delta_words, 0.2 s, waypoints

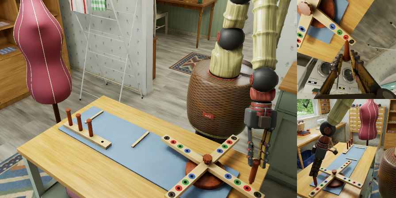R 371 660 645, -2 92 -40, 100 1 -3, 23. Camera 875, 0 54 84, 100 0 0

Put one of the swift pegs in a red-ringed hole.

R down 6 away 1 tipaway 0 close 9
